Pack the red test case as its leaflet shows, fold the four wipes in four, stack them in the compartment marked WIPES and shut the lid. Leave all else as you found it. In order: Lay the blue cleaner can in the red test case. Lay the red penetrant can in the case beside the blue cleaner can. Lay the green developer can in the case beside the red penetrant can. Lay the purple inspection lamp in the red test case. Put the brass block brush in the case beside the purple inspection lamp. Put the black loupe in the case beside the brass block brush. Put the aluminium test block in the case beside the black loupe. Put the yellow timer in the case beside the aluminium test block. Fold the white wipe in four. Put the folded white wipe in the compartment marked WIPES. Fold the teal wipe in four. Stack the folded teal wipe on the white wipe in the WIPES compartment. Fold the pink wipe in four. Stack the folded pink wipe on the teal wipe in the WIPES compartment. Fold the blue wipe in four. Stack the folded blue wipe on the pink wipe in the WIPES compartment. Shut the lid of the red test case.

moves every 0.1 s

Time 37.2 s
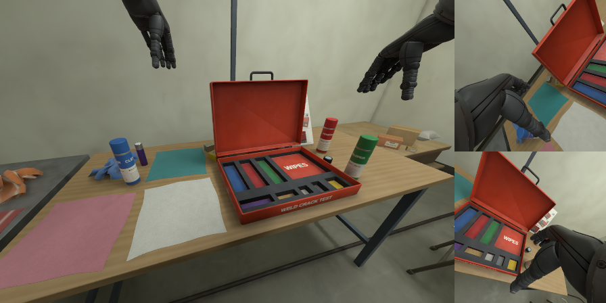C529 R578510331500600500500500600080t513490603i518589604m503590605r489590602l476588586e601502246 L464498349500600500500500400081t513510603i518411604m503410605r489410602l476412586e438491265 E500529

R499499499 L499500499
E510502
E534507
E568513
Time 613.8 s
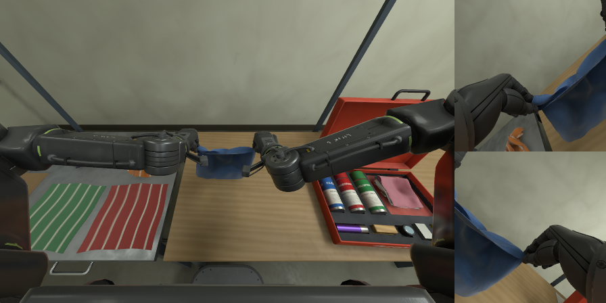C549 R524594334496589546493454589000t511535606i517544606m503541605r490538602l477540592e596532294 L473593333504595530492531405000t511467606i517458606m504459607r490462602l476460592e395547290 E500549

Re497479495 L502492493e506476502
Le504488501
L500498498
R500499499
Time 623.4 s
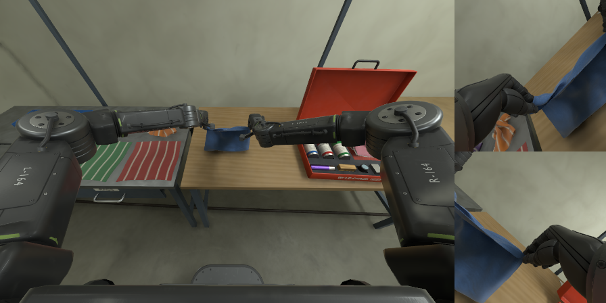C549 R526613385496587548493451587000t511535606i517544606m503541605r490538602l477540592e583550303 L475613385504597524486524404000t511467606i517458606m504459607r490462602l476460592e415554303 E500549

R500523475502500500500 L500522476497500501500
R499523474502500500500 L499523475
R500522473502500500500 L499523473498500500500
R500522473502500501500 L500523472498500500500
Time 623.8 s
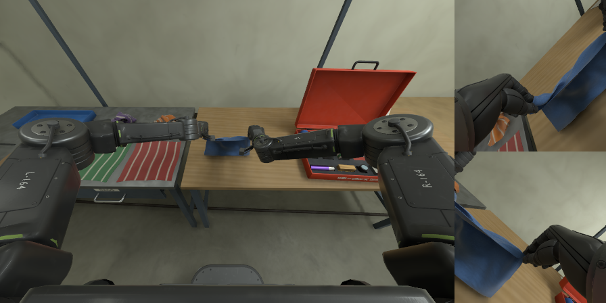C549 R526623376496586551493449586000t511535606i517544606m503541605r490538602l477540592e585557302 L475622376503598521486521403000t511467606i517458606m504459607r490462602l476460592e412558302 E500549

R500522471503500501500 L500522471498500500500
R500523471 L500521472
R500522471503500500500 L500521471498500500500
R500521472503500500500e506525493 L500521472e494509495
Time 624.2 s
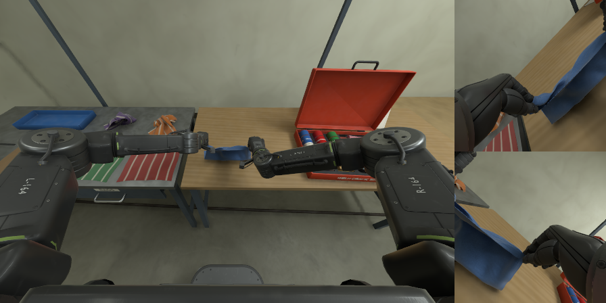C549 R526630367496585553494447584000t511535606i517544606m503541605r490538602l477540592e588563300 L474630367503598519486519403000t511467606i517458606m504459607r490462602l476460592e409563300 E500549

R499521471503500500500 L500521471498500500500
R500520471503500500500e508528489 L500520472
R500519472503500500500e508529487 L500518472498500501500
R500518472503500500500e508530485 L500517473
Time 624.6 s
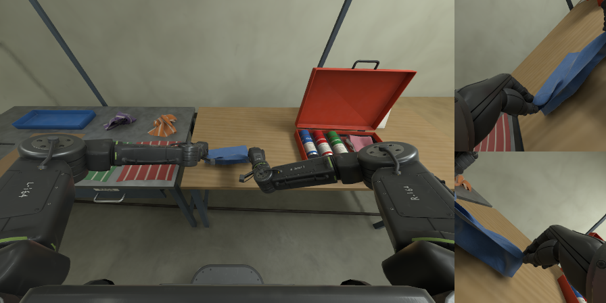C549 R526636358496583556494444582000t511535606i517544606m503541605r490538602l477540592e590571297 L475636358503598517486517403000t511467606i517458606m504459607r490462602l476460592e407565298 E500549

R500517473503500500500e508530484 L500516474498501501500
R500516474503500501500e508529483 L500516474
R500515474503500501500e507529482 L499516474498500500500
R500515474503499500500e506528481 L500515474
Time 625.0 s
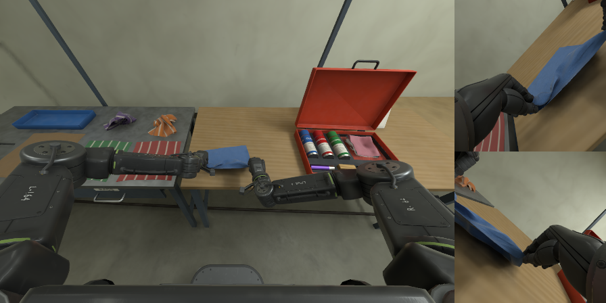C549 R525642350495581559494441581000t511535606i517544606m503541605r490538602l477540592e593581292 L475641350502599515485516402000t511467606i517458606m504459607r490462602l476460592e406568296 E500549

R500515474503500500500e506528479 L499515474498500500500
R500514475503500500500e505527479 L500513475
R500512476503500501500e504525479 L500512476
R500510477503500500500e504523479 L500510477499500500500
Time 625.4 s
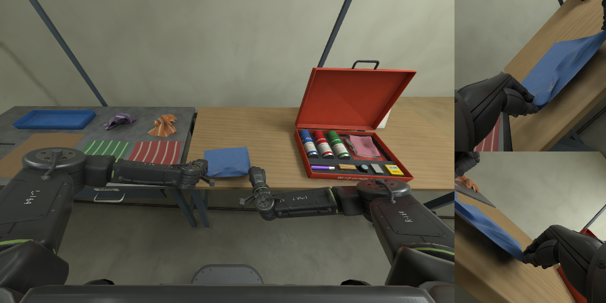C549 R525646342495579561494439579000t511535606i517544606m503541605r490538602l477540592e595590285 L474646342502599514485514402000t511467606i517458606m504459607r490462602l476460592e404572295 E500549

R500509478503500500500e504521479 L500509478498500500500
R500508478503500500500e503521478 L499508479
R500507479503500501500e503520478 L500507480
R500506480503500500500e503518478 L500506480499500501500
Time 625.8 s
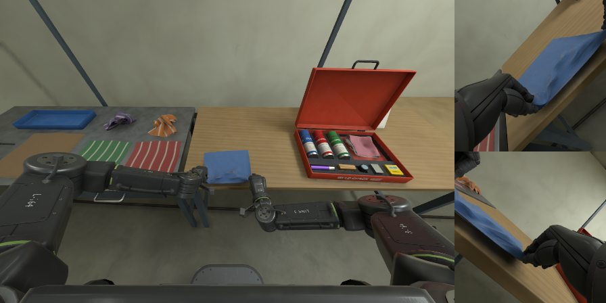C549 R525649336495577563494437577000t511534606i517544606m503541605r490538602l477540592e596597278 L474649336502599512485513402000t511467606i517457606m504459607r490462602l476460592e403574293 E500549

R500506481503500500500e502516480 L500506481
R500506482503500500500e501513482 L500505482498500500500
R500505484e501511485 L500504485
R500504487502500500500e501509488 L500503487499500500500
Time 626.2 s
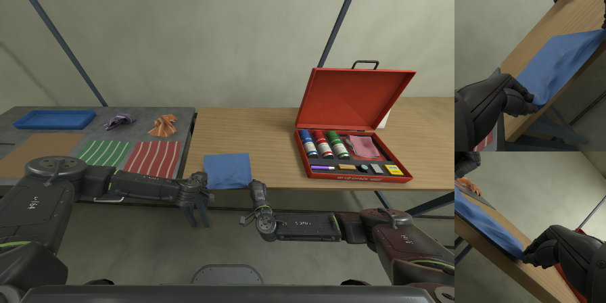C549 R525652330495575566494434575000t511534606i517544606m503541605r490538602l477540592e597602272 L474651330502599511486511402000t511467606i517457606m504459607r490462602l476460592e403576292 E500549

Re500506492
hold
L500500498
hold
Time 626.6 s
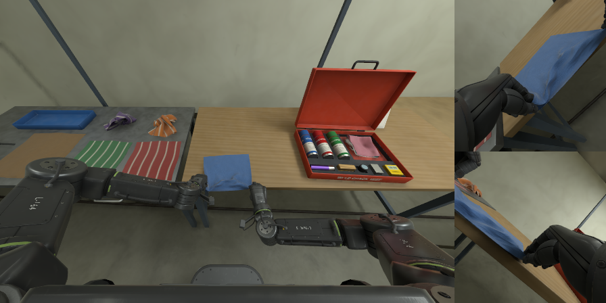C549 R525652328495575566494433574000t511534606i517544606m503541605r490538602l477540592e597603270 L474652328502599510485511402000t511467606i517457606m504459607r490462602l476460592e403576292 E500549

L500500499
hold
L500500499t502486495i500507497m500503497r500498500l500498501
L500502499t502497498i501497500m499494499r500493500l498492501
L500503499t501510499i501486500m500487499r499481501l499483501
L500504499t501515499i500482500m500485500r499480500l500482500
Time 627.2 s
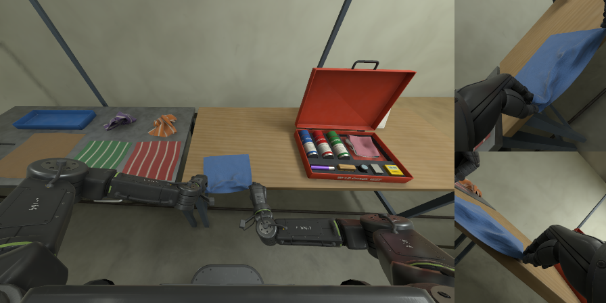C549 R525652328495575566494433574000t511534606i517544606m503541605r490538602l477540592e597603270 L474653328502599510485511402008t512471605i518451606m503451606r489450603l475448593e403577292 E500549

L499503500t501515499i500483499m500487499r500486500l501488499
L499503500t500508499i500491499m500491499r501493499l501494499
L498502499t500503500i500497500l501496499
L497501499m500498500
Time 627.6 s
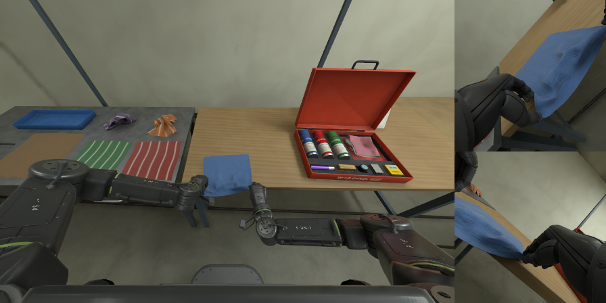C549 R525652328495575566494433574000t511534606i517544606m503541605r490538602l477540592e597603270 L474654328501599511485511402030t513482604i518439605m503440605r490440602l476439592e403577291 E500549

L496500499
L494500499
L492499499
L489499499
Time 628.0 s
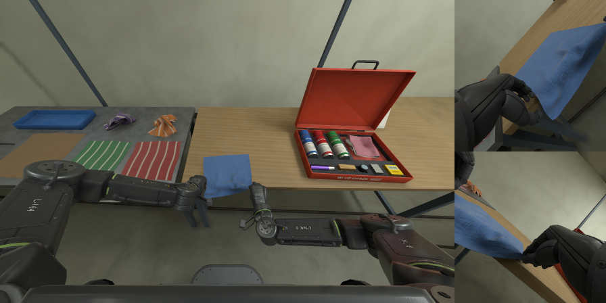C549 R525652328495575566494433574000t511534606i517544606m503541605r490538602l477540592e597603270 L472654328502599510485511402031t513483605i518439606m503439605r490439602l477437591e402577291 E500549

L487498499
L486498499
L485497499
L486495499501500500500
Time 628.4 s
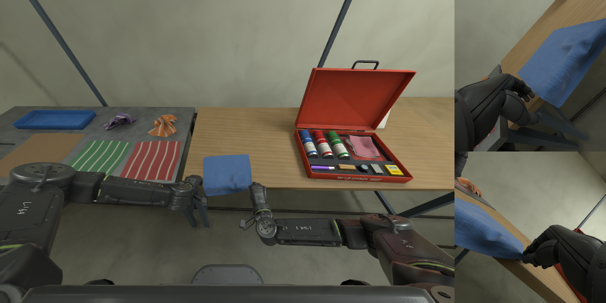C549 R525652328495575566494433574000t511534606i517544606m503541605r490538602l477540592e597603270 L467653328502599510485511402031t513483605i518439606m503439605r490439602l477437591e398576288 E500549

L487492498503500500500
L489487498504500499500
L489484497505500499500e488492491
L491481497506500499500e488490492
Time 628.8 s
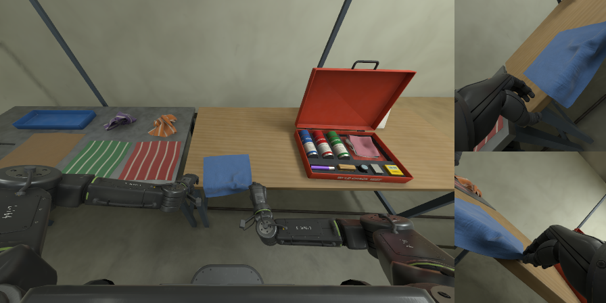C549 R525652328495575566494433574000t511534606i517544606m503541605r490538602l477540592e597603270 L464649328502599515486515402031t513483605i518439606m503439605r490439602l477437591e394574285 E500549

L491483496506500499500
L493485497505500499500
L495489497504500500500
hold
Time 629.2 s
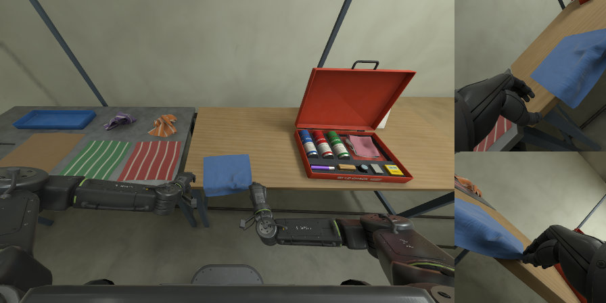C549 R526652328495575566494433574000t511534606i517544606m503541605r490538602l477540592e597603270 L461645327503598520486521403031t513483605i518439606m503439605r490439602l477437591e390572282 E500549

hold
hold
hold
R500500498 L503499505499499500500t500495500i500504500m500504500r500504500l500504500
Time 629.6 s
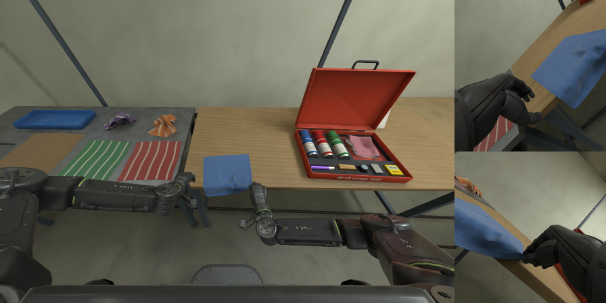C549 R525652328495575566494433574000t511534606i517544606m503541605r490538602l477540592e597603270 L461644327503598521486521403031t513482605i518439606m503439605r490439602l477437591e390572282 E500549

Re500503495 L506498512498499500500t500494499i500503499m500501500
L510496520497498500500t500497500i500502500m500501500r500501500l500502500
R500501499e501506491 L512495526496497500500t500498500i500501500r500501500l500501500
R500501499e501506491 L515494531495497500500t500495499i500503500m500502500
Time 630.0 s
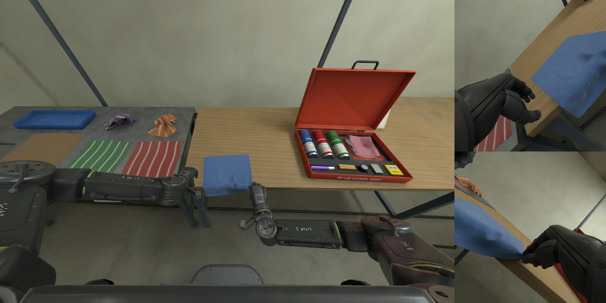C549 R525652328495575566494433574000t511534606i517544606m503541605r490538602l477540592e597604268 L464644333502598518488518402024t513478604i518442605m503441605r490442602l476440591e393571286 E500549

R500501498e500506490 L515494534495497501500t500499500i500501500m500500501
Re500505491 L515494535495497501500t500496499i500503499m500501500
R500501497 L515495534496496501500t500503500i500499500m500502500
R501501498e500505492 L514498532496496500500m500502500
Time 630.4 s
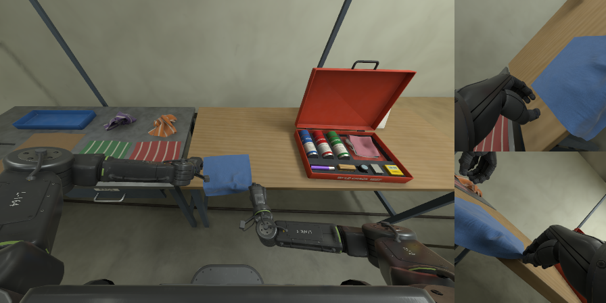C549 R525653327495575566494433574000t511534606i517544606m503541605r490538602l477540592e597606265 L469642345501599511492511401020t513476604i518444605m503443605r490443602l476441592e401569293 E500549

R500502497e500505492 L514501530497496500500t500503501i500499501
Re500506491 L512504529497497500500
R500502497 L512507528497497500500
Re499505491 L511508528497497500500e526502514
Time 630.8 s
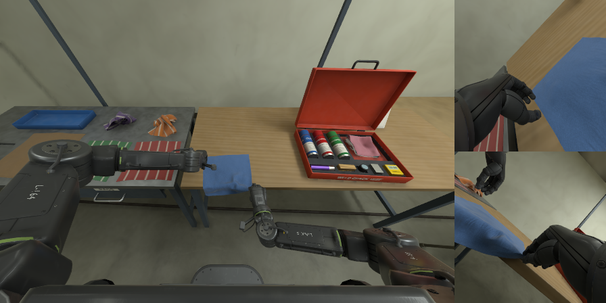C549 R525653327495575566494433574000t511534606i517544606m503541605r490538602l477540592e597607262 L473644355500600507495507400022t513478605i518443606m503443605r490443602l476441592e408569298 E500549

R500501498 L511509527497496500500e527504513
R500501498e499505491 L509510524497497500500e526504511
Re499505492 L508511519497497500500e523506509
L505513513e518507506
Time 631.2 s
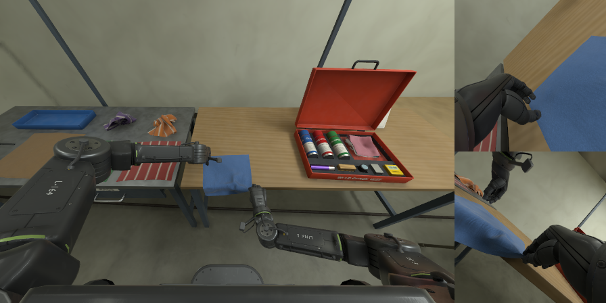C549 R525654326495575566494433574000t511534606i517544606m503541605r490538602l477540592e597609259 L476648363500600503499503400022t513478605i518444606m503443605r490443602l476441592e417570302 E500549

R500500498 L503514507499499500500
Rt502508497i500496498m500501499r499505501l499504500 L501514503499500500500
R500501499t502497499i500505500m500509500r499513502l499510501 L500513501499500500500
Rt501488499i500512500m500515500r500516501l499519501 L500513500
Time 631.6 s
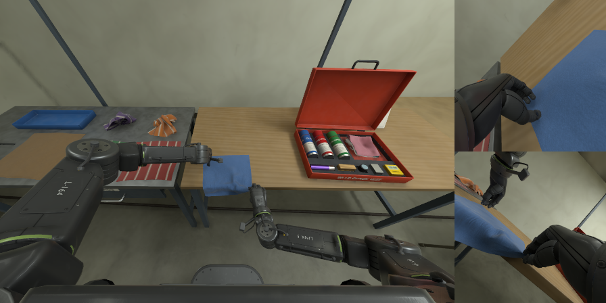C549 R525654326495575566494433574000t512534605i517547606m503546605r489546603l476546593e597609258 L477652364500600501499501400022t513478605i518444606m503443605r490443602l476441592e420572303 E500549

R500501499t501487499i500514500m500514500r500510500l500512500 L500512500
Ri500508499m500508500r501507499l501506499 L500509500
R501500497r500504499l501503499 L500507499
R502499496
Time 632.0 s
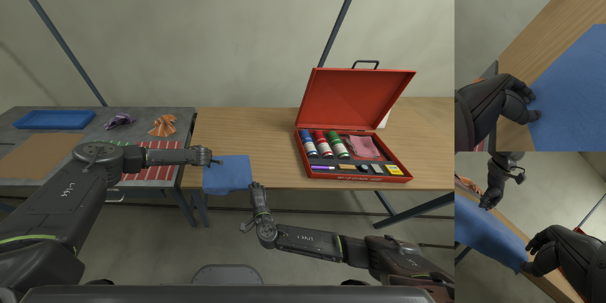C549 R526654326495575566494433574022t512522604i517557605m503557605r489556602l476557592e597609258 L477655364500600501499501400022t513478605i518444606m503443605r490443602l476441592e421575303 E500549

R503499495
R504499493r500501500
R506499492
R507498491 Lt500501500
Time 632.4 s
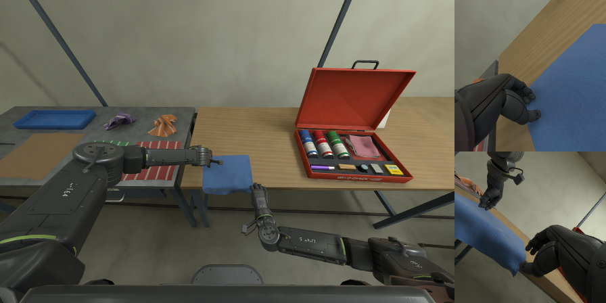C549 R527654324495575567494433574023t512522604i517557605m503557605r489557602l476558592e598609257 L477656364500600501499501400021t512477605i518444606m503443605r490443602l476441592e422575303 E500549

R508498490
R508498490
R508497491e507497491
R507494493497500500500e508496490 Li500500499
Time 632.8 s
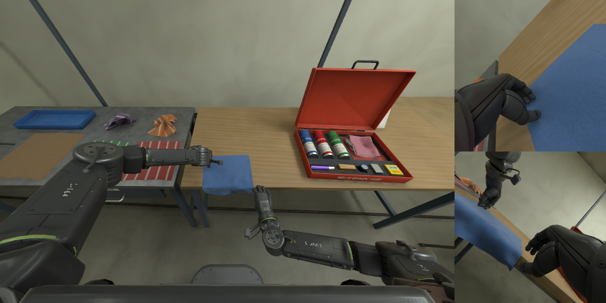C549 R530654321495575566494433574023t512522604i517557605m503557605r489557602l476558592e601608255 L477656364500600501499501400022t512478604i518444606m503443605r490443602l476441592e422575303 E500549

R506491496494500500500e509495491
R505486499490500499500
R505482502488500499500
R504479503486500499500 Lt501502500
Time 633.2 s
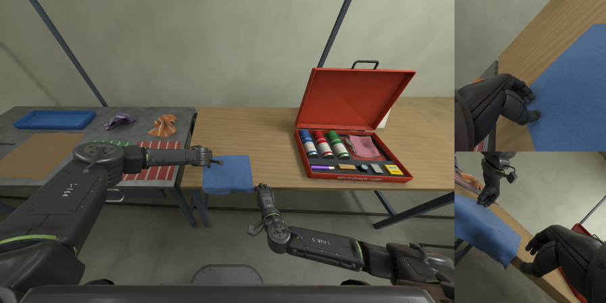C549 R532649321496582558494442581023t512522604i517557605m503557605r489557602l476558592e604605253 L477656365500600501499501400021t512478604i518444605m503444605r490443602l476441592e422575303 E500549

R503480503486500499500
R502482503487500499500
R502485502489500499500 Li500500501m500499500
hold
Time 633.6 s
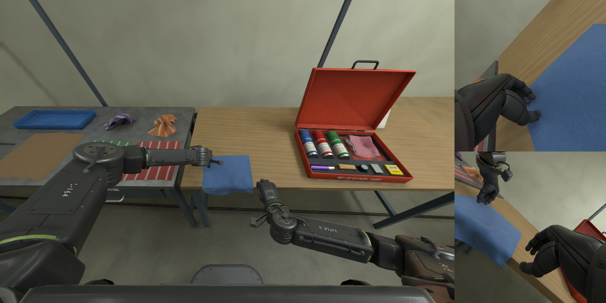C549 R533644321496589545493455589023t512522604i517557605m503557605r489557602l476558592e607601256 L477656364500600501499501400022t513478604i518443605m503444605r490443602l476441592e422575303 E500549

hold
hold
Lt500501501
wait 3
R498498506498499500500
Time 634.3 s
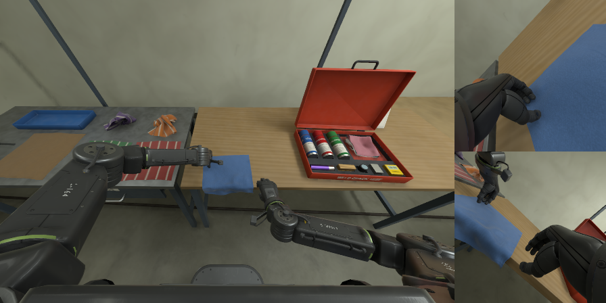C549 R533644321497590544493456590023t512522604i517557605m503557605r489557602l476558592e607600257 L477656364500600501499501400022t513478605i518444606m503443605r490443602l476441592e422575303 E500549

R496498513496499500500
R494496522494500499500
R492496528493500499500
R491495532492500499500e487497528
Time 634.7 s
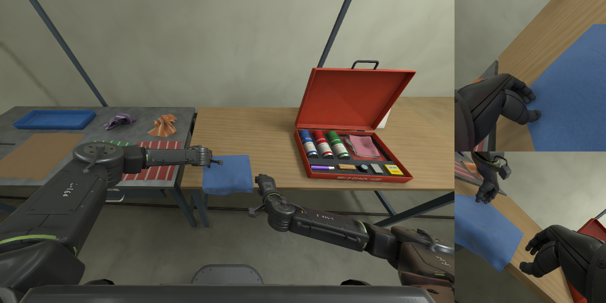C549 R531643327497592539493461592023t512522604i517557605m503557605r489557602l476558592e605600262 L477656365500600501499501400022t513478605i518444606m503443605r490443602l476441592e422575303 E500549

R491495534491500499500e486495530
R491494536491500499500e485494531
R490494536490500500500e483494531 Lt500501500
R491495535491500500500
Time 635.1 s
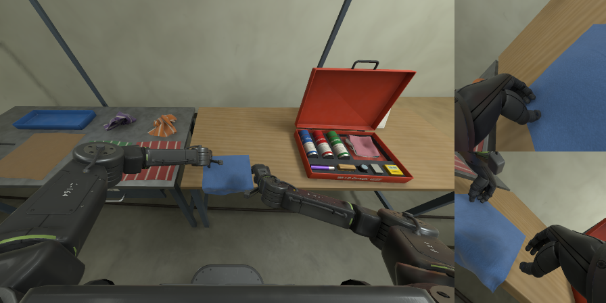C549 R528642339498596529492471595023t512522604i517557605m503557605r489557602l476558592e600599271 L477656364500600501499501400022t513478605i518444606m503443605r490443602l476441592e422575303 E500549

R491496534491500499500
R491499533492499499500
R491501532492498499500
R492504531493498500500
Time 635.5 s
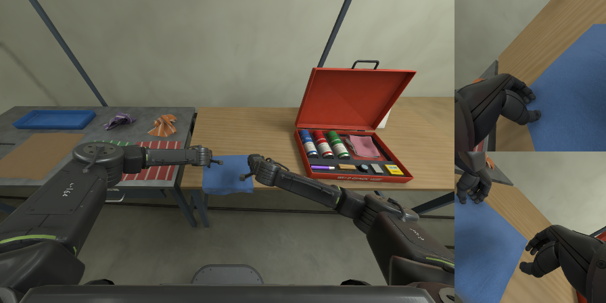C549 R526641348499598520492480598023t512522604i517557605m503557605r489557602l476558592e594597279 L477655364500600501499501400022t513478605i518444606m503443605r490443602l476441592e422575303 E500549

R492506530493498500500 Li500500499
R493507529494498499500
R493508528494498499500
R493508528494498499500e478492520
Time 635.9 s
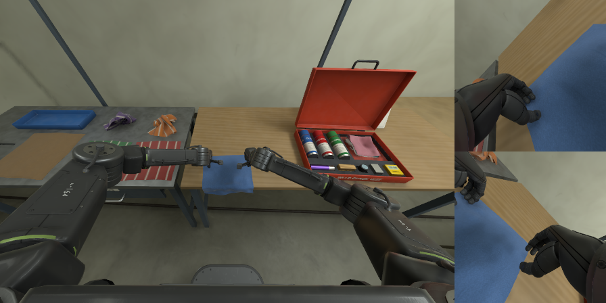C549 R523644359499599511489489599023t512522604i517557605m503557605r489557602l476558592e587596286 L477655364500600501499501400022t513478605i518444605m503443605r490443602l476441592e422575302 E500549

R493508527494498499500 Li500500501
R494510524495499499500
R495511519496499500500
R496512512497499500500
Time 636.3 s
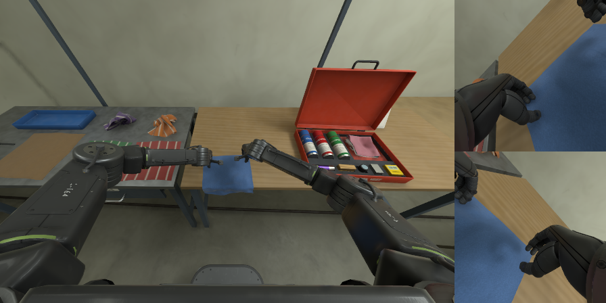C549 R521647367500600505487495599023t512522604i517557605m503557605r489557602l476558592e580594291 L477656364500600501499501400022t513478605i518444606m503443605r490443602l476441592e422575302 E500549

R498513506497500500500
R499514503
R499514501
R499513500 Li500499499
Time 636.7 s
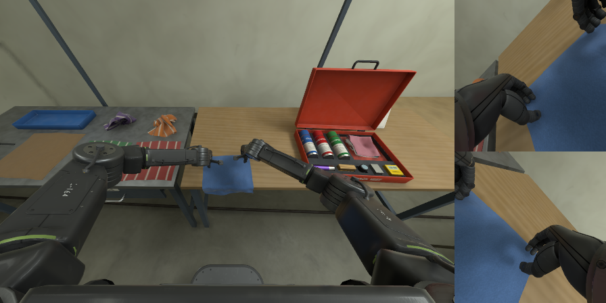C549 R521652369499600501487499599023t512522604i517557605m503557605r489557602l476558592e577595292 L477656364500600501499501400022t513478605i518444606m503443605r490443602l476441592e422575302 E500549

R500511499
R500509499
R500507499
R500504500 L499501501i500500501
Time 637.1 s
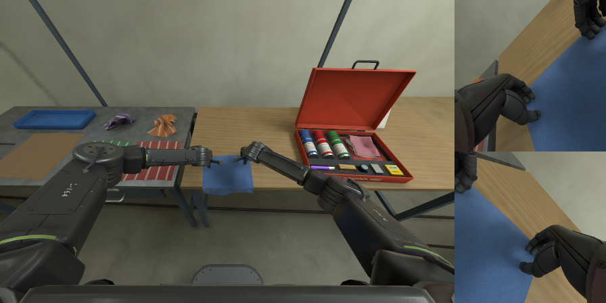C549 R521656369500600501487499599023t512522604i517557605m503557605r489557602l476558592e575596292 L477656364500600501499501400023t513478604i518443605m503443605r490443602l476441592e422575302 E500549

R501502502 L500501502500501500500
R501502503500501500500t501503500i500499500r500495500l500496500 L500501505
R501502505t501508499i500497500m500498500 L500501507500502500500i500501500
R501502506500502500500t501511498i500496499 L500501510
